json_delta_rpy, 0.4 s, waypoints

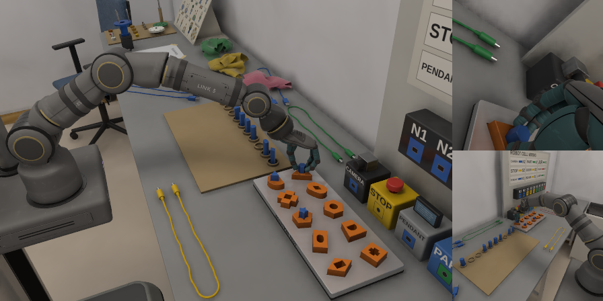R 649 -219 54, 0 0 -100, 87 -50 0, 15, tips 12 24 105, 20 52 106, 5 52 106. Base. Camera 247 -883 635, 25 79 -56, 93 -35 -7

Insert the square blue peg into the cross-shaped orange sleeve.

{"arm": {"position": {"x": -5.9, "y": 60.6, "z": 32.3}, "rotation": {"roll": -0.2, "pitch": 0.4, "yaw": 5.4}, "grip": 0.28, "thumb": {"thumb_x": 0.9, "thumb_y": -2.9, "thumb_z": 0.0}, "index": {"index_x": 0.0, "index_y": 6.0, "index_z": 0.0}, "middle": {"middle_x": 0.0, "middle_y": 5.0, "middle_z": 0.0}}, "base": {"forward": 0.0, "left": 0.2, "turn_left": 0.0}}
